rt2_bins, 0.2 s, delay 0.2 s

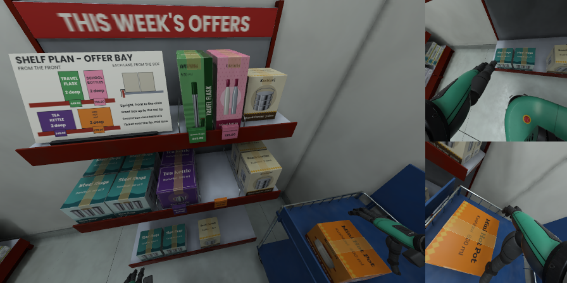R 282 -536 858, 1 0 -100, 100 0 1, 96, tips 15 -36 106, 21 130 106, 4 130 108, -13 131 104, -31 125 83. L 168 259 622, -4 -32 -95, -65 -71 27, 29, tips 56 -104 75, 26 -143 97, 4 -153 102, -18 -145 97, -40 -123 85. Base. Head 0 36. Camera 103 0 1426, 79 0 -61, 0 -100 0

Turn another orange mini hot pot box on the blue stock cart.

0 128 128 128 128 128 128 0 128 128 128 128 128 128 128 128 128 128 128 128 128 128 128 128 128 128 128 128 128 178 128 128 128 128 128 128 128 128 128 128 128 128 128 128 128 100 120 124 128 128
